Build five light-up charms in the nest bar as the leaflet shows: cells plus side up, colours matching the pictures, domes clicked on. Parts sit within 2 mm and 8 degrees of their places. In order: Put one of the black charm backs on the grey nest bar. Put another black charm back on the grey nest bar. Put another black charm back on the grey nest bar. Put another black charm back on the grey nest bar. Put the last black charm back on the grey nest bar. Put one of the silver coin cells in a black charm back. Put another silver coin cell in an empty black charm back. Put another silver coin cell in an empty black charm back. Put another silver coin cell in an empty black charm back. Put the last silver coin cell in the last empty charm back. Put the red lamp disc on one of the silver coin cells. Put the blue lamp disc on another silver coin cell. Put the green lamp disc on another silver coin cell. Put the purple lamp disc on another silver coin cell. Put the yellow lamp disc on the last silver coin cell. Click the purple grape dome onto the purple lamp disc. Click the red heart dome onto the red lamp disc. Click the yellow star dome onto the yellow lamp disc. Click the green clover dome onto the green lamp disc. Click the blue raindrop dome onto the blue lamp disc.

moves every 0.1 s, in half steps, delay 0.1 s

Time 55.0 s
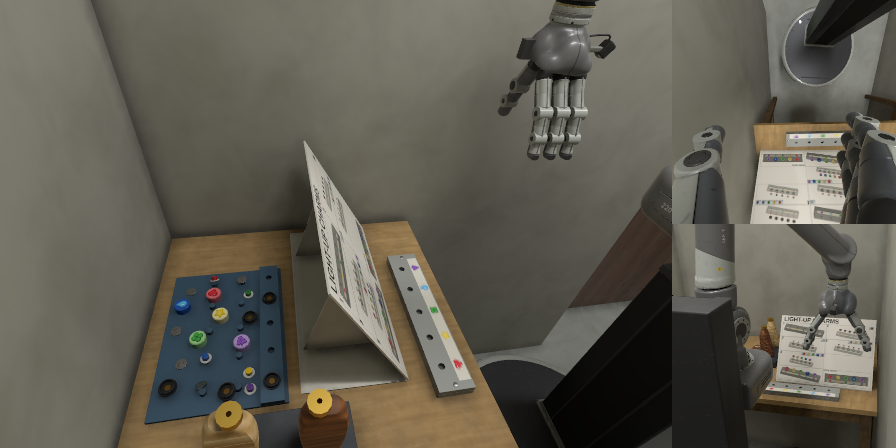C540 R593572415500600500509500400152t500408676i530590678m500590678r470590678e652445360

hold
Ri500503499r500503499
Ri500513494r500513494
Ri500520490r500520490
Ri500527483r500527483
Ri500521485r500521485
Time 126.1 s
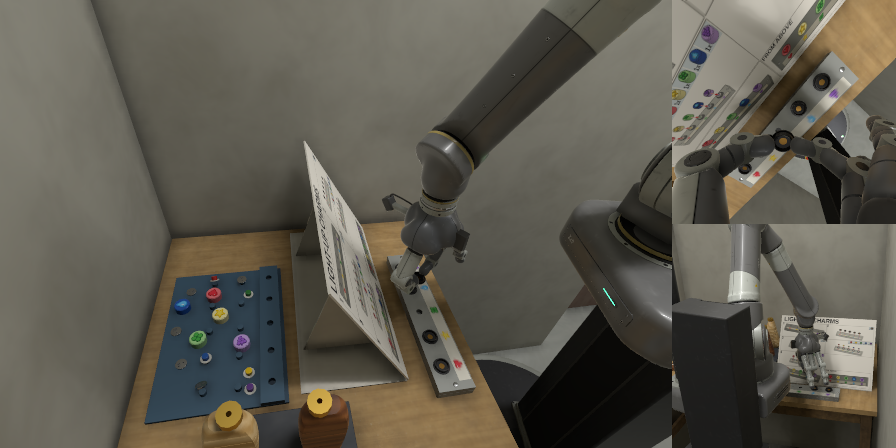C540 R546637368500600500573500569018t500477658i530610667m500518660r470610668e581482338

R509542477500510500500
R505534486500504500500
R501526496
R500522498
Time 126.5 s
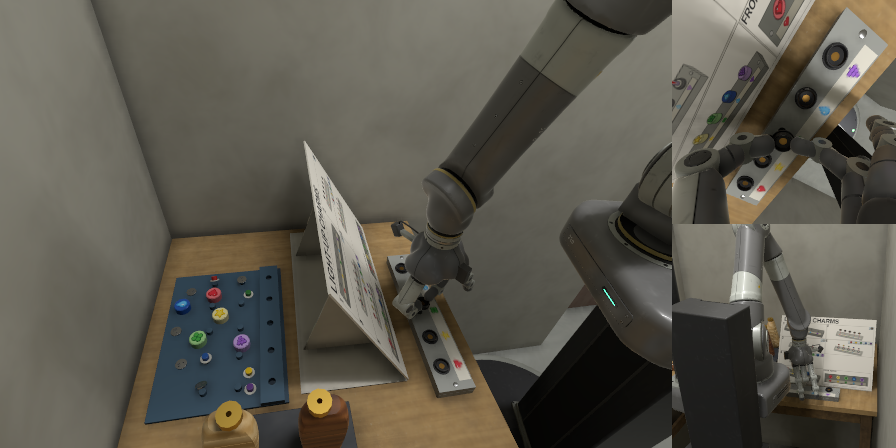C540 R548646364501600500578499563018t500477658i530610667m500518660r470610668e575486337

R500518500
R500514500
R500508500t500502499m500497499
R500504500t500500501m500500501
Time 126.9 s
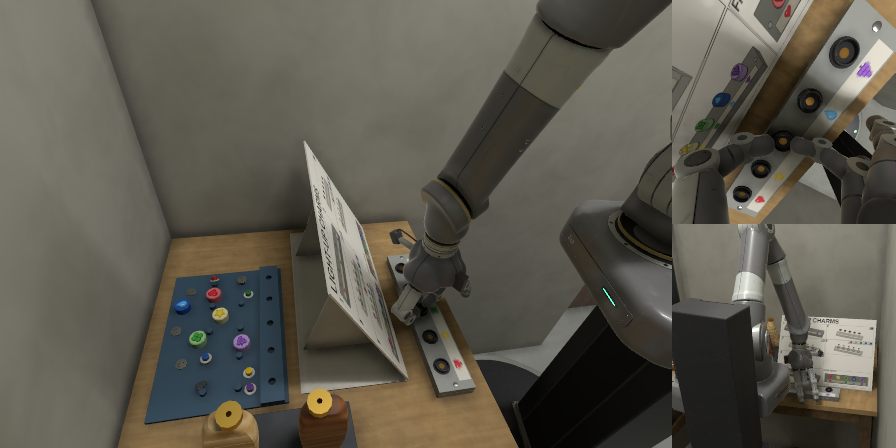C540 R548650364500600500577499563018t500477658i530610667m500518660r470610668e571488339

Rt500498500m500502500
Rt500497500m500503500
Rt500496500m500504500
Rt500495500i500504497m500507500r500504497
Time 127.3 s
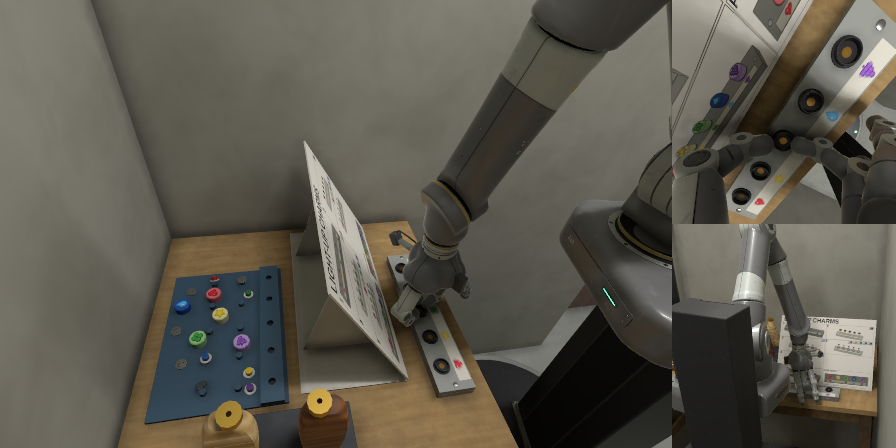C540 R547651364500600500577500563021t500475658i530610667m500519660r470610668e571489340

Rt500497500i500509494r500509493
Rt500499500i500511493r500511492
Ri500508494r500509493
Ri500505496r500505495
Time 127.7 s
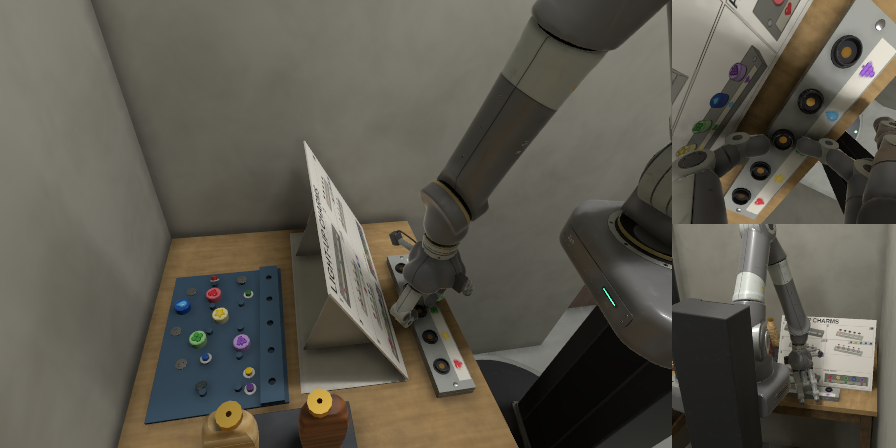C540 R548651364500600500577500563031t500471658i530619662m500526660r470618662e571489340

Ri500503497r500502498
hold
Ri500501499r500503497
Rr500505496
hold
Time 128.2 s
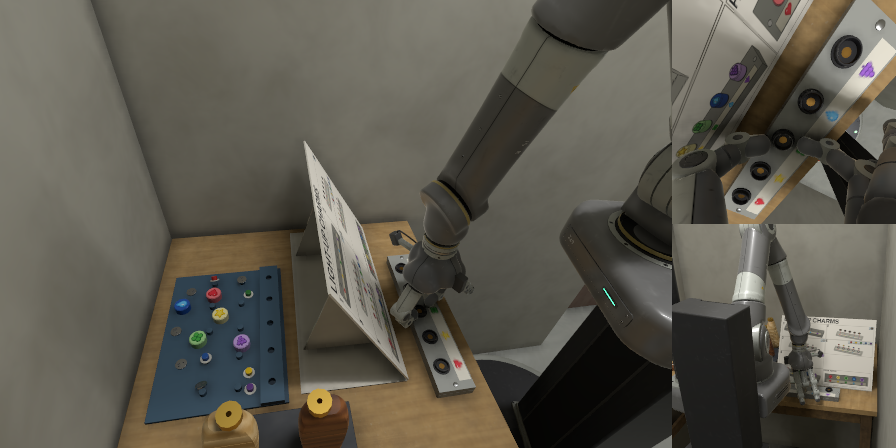C540 R548651364500600500577500563032t500471658i530624657m500526660r470620661e571489340

R500494500t500505500m500495500
R500482502r500503497
R500474508
R501468520t500501500i500499501m500498499r500501499
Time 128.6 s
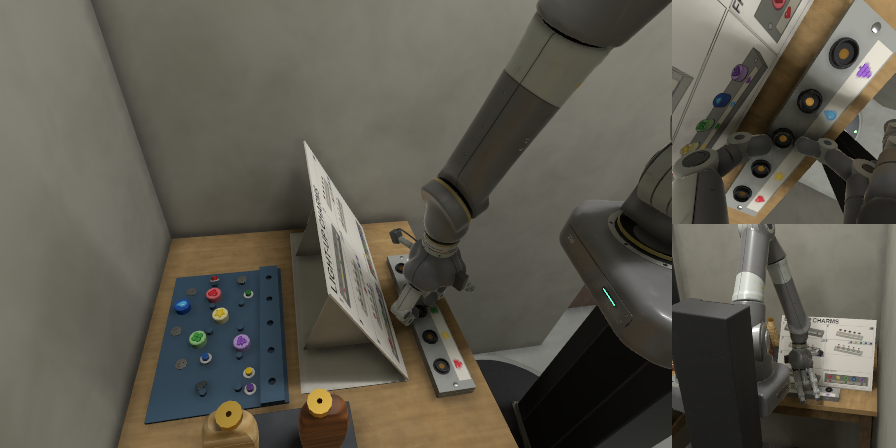C540 R548648365500600500577500563024t500475658i530624657m500522660r470622659e574487339

R493458531t500501500i500501500m500499500r500503497
R483444537500496500500t500500499i500500501m500497499r500503497
R472430536500488500500t500502498i500495504m500493497r500499500
R461420533500478500500t500501500i500500499m500501500r500505496
